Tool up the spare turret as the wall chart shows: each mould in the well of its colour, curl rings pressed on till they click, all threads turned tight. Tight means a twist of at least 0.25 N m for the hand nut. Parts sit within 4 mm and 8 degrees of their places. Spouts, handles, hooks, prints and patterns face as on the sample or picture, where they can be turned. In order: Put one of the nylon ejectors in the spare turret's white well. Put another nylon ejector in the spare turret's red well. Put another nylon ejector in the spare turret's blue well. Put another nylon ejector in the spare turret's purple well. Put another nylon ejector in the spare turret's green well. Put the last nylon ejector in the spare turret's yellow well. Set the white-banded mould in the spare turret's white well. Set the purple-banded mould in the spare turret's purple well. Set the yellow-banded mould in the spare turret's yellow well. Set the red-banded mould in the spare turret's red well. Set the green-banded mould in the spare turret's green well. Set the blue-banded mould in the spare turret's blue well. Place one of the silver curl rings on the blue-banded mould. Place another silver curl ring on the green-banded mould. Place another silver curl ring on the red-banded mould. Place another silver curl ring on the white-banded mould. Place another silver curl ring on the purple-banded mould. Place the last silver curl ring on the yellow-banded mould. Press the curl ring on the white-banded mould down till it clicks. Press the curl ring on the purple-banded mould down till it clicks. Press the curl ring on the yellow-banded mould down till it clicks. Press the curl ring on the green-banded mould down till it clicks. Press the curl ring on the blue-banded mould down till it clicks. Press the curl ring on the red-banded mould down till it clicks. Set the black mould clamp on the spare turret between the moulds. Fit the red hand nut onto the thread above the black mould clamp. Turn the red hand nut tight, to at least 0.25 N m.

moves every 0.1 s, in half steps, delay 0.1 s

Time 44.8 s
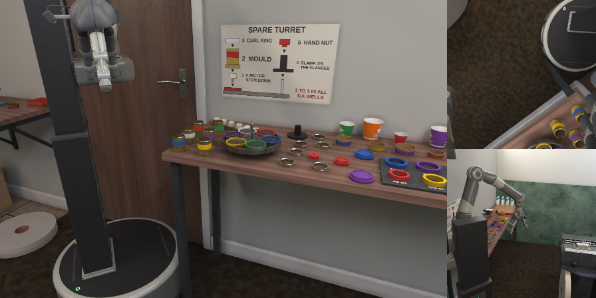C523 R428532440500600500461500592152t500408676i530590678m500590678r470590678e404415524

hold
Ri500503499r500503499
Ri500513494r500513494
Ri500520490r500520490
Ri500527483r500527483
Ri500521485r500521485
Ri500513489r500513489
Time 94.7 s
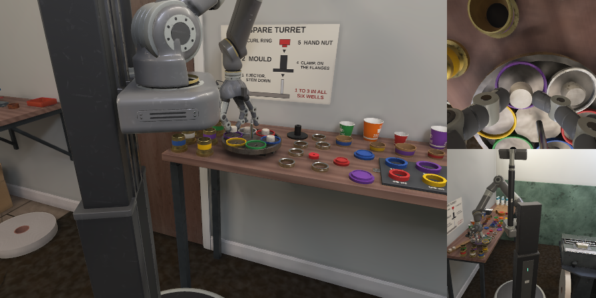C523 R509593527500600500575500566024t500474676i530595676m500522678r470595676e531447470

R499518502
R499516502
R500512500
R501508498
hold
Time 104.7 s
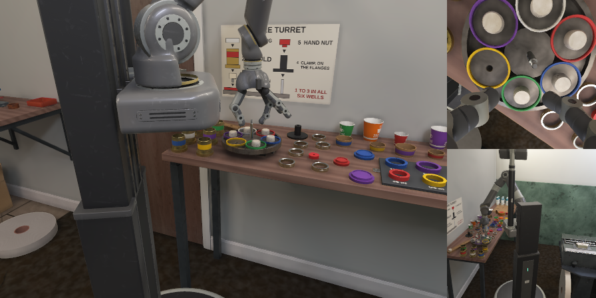C523 R525580512501600502594498533051t500461676i530623658m500536678r470623658e529433450

R463488593498428499500r500501499
R463498593500428500500
R463498591500428500500
R464500589500430500500
R462500588500430500500e505550557
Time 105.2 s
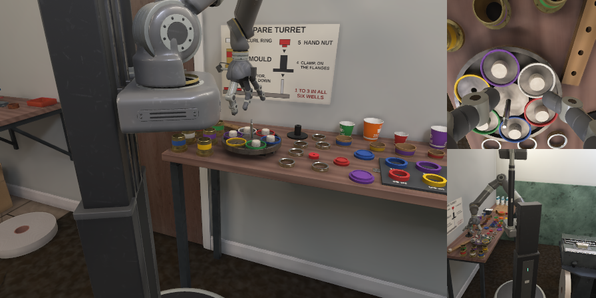C523 R515577537500600500551500586051t500462676i530624657m500536678r470624657e533442462

R462500588500428500500
R462500588503428499500
R462498590503430499500
R462500588501430498500
R464508589501430498500
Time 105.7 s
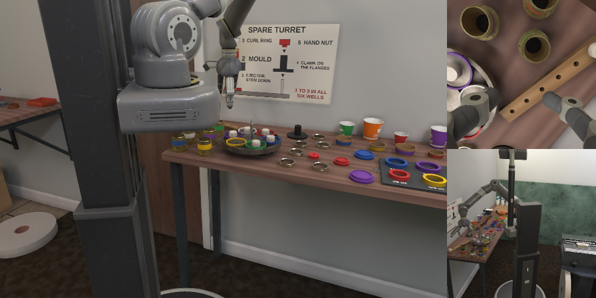C523 R504577562499600500486500599051t500462676i530624657m500536678r470625657e531456479

R464520589503428499500
R462542588502428501500e467578569
R462566588501430498500e460594571
R466578583503436499500
R469574574503442499500
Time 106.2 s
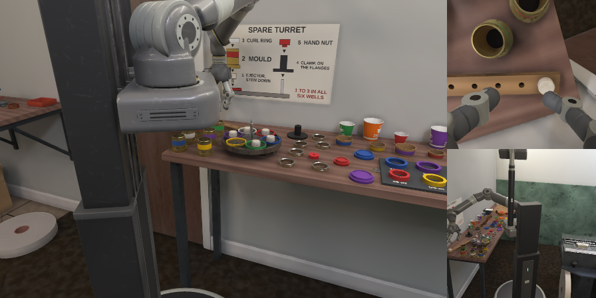C523 R494589587500600499427501568051t500462676i530624657m500536678r470625657e521476499

R481550548503460499500
R491526524503478499500
R499508510
hold
hold
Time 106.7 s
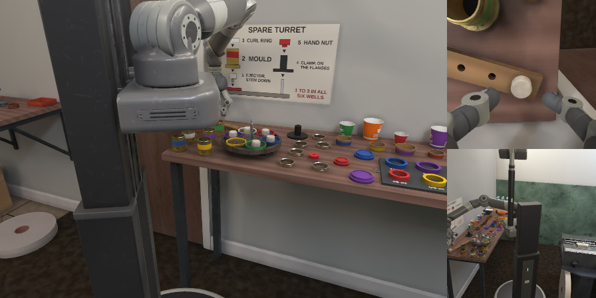C523 R490598596500600499412500547051t500462676i530624657m500536678r470625657e511491508

hold
hold
hold
R500498500
R502498501
hold
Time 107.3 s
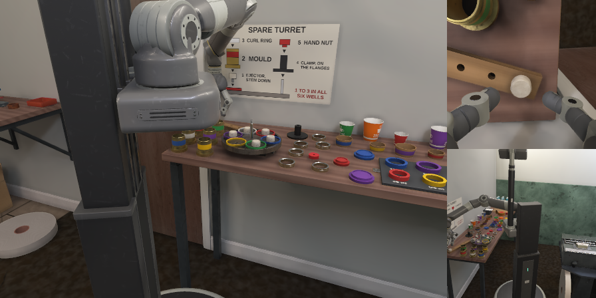C523 R490598596500600500412500547051t500462676i530624657m500536678r470625657e512491507

R500500500
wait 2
R498508499t500505500m500495500
R499516497
R499524497m500495500
R500528500t500505500m500495500
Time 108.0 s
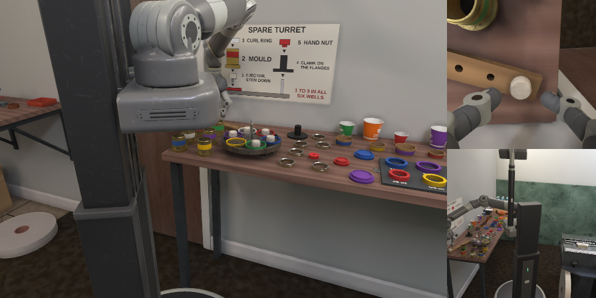C523 R490600596500600500412500547044t500465676i530624657m500532678r470625657e511492508

R500524500m500495500
R500516500t500504500m500495500
R500506500t500504500m500495500
R501502498t500504500m500495500
Rt500504500m500495500
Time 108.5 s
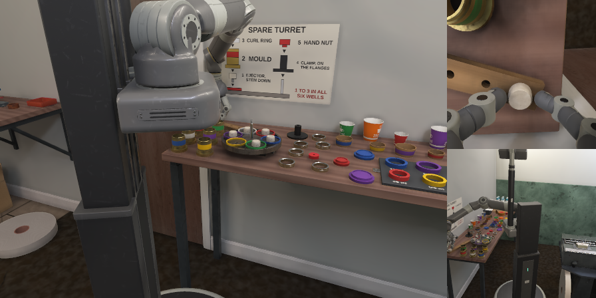C523 R490605596500600500412500547032t500470676i530624657m500525678r470625657e511495509

Rt500504500m500495500
R500498500t500504499i500498501m500493498r500498502
R500492500t500509497i500493506m500485494r500494505
R500480500t500514495i500493506m500479491r500493506
R501452496i500492506r500492506
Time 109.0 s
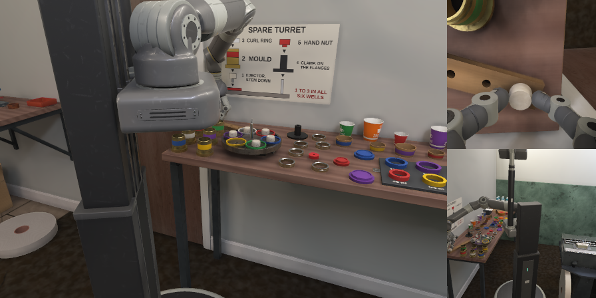C523 R490604596500600500412500547025t500473676i530620660m500522678r470621660e511495508

R504428489t500515495i500492506m500479492r500492506e516452485
R508422467500502500500i500492505r500492506e535436468
R513430441500506500500i500492505r500492505
R523454413499510502500i500492505r500492505
R526480390499512502500i500492505r500492505
